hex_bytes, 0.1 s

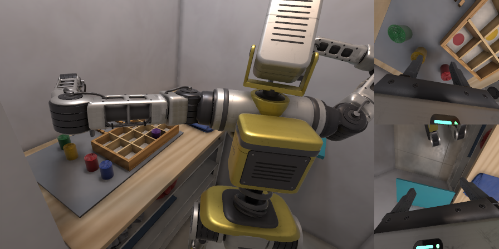R 412 280 752, 0 100 0, -100 0 10, 110. L -387 459 659, 1 100 0, 100 -1 -6, 67. Base. Camera 582, 4 51 86, 100 -7 0

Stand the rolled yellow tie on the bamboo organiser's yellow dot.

80080080080080080000077171E8338008048E8650800800800
